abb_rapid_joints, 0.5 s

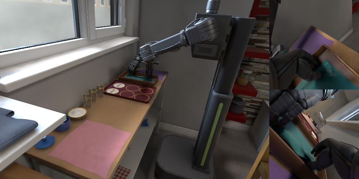R joints 45 35 -59 56 122 -57 -106, 565 -165 37, 22 33 -92, -1 94 34, 24, tips 13 21 105, 18 57 105, 4 57 106, -11 58 103, -23 59 92. L joints 63 -1 -98 75 -112 49 168, 412 -163 38, 5 17 -98, 0 99 17, 22, tips 12 -22 105, 18 -57 105, 3 -57 105, -11 -57 102, -24 -59 92. Torso joints 774. Base. Camera 111 1090 514, 29 -86 -43, -94 -34 5
T_ROB_R: MoveAbsJ [44.8,35.1,-59.1,56.4,122.1,-57.0,-106.4], vmax, fine, tool0;
T_ROB_R: g_MoveTo 23.7;
T_ROB_R: Set_thumb [13.1,20.9,104.9];
T_ROB_R: Set_index [17.8,56.9,105.3];
T_ROB_R: Set_middle [3.6,57.4,105.5];
T_ROB_R: Set_ring [-10.6,57.7,102.5];
T_ROB_R: Set_little [-23.3,59.4,92.0];
T_ROB_L: MoveAbsJ [63.0,-1.1,-98.3,74.6,-112.5,49.1,168.4], vmax, fine, tool0;
T_ROB_L: g_MoveTo 22.4;
T_ROB_L: Set_thumb [12.2,-21.9,104.6];
T_ROB_L: Set_index [17.9,-56.8,105.2];
T_ROB_L: Set_middle [3.4,-56.8,105.3];
T_ROB_L: Set_ring [-10.7,-57.3,102.0];
T_ROB_L: Set_little [-23.6,-59.4,92.1];
Set_torso [773.6];
Set_base [0.0,0.0,0.0];

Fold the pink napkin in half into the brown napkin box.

T_ROB_R: MoveAbsJ [46.7,40.3,-61.4,63.4,124.0,-56.0,-102.6], vmax, fine, tool0;
T_ROB_R: g_MoveTo 26.0;
T_ROB_R: Set_thumb [12.1,19.9,103.9];
T_ROB_R: Set_index [17.8,58.7,105.3];
T_ROB_R: Set_middle [3.6,57.9,105.5];
T_ROB_R: Set_ring [-10.6,58.2,102.5];
T_ROB_R: Set_little [-23.3,59.9,92.0];
T_ROB_L: MoveAbsJ [62.5,-1.7,-92.8,76.7,-114.5,54.9,168.9], vmax, fine, tool0;
T_ROB_L: g_MoveTo 25.5;
T_ROB_L: Set_thumb [12.2,-20.3,104.6];
T_ROB_L: Set_index [17.9,-58.4,105.2];
T_ROB_L: Set_middle [3.4,-59.3,105.3];
T_ROB_L: Set_ring [-10.7,-58.9,102.0];
T_ROB_L: Set_little [-23.5,-60.1,92.1];
